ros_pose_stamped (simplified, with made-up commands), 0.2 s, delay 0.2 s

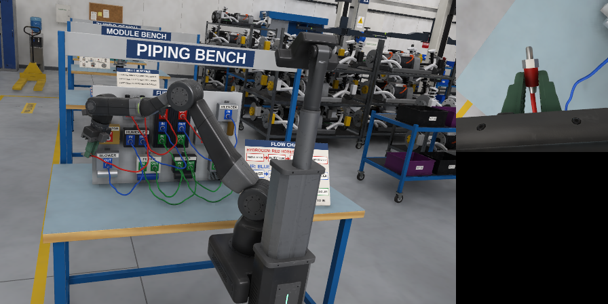R 541 535 217, 15 27 -95, 72 -69 -9, 15. Base. Camera -1059 576 753, 89 -35 -30, -34 -94 11
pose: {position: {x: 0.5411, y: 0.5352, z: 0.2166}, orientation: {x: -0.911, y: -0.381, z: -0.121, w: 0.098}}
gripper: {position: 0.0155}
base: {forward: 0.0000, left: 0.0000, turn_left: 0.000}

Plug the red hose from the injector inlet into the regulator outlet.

pose: {position: {x: 0.5843, y: 0.5083, z: 0.2455}, orientation: {x: -0.956, y: -0.235, z: -0.146, w: 0.095}}
gripper: {position: 0.0004}
base: {forward: -0.0001, left: -0.0001, turn_left: 0.000}
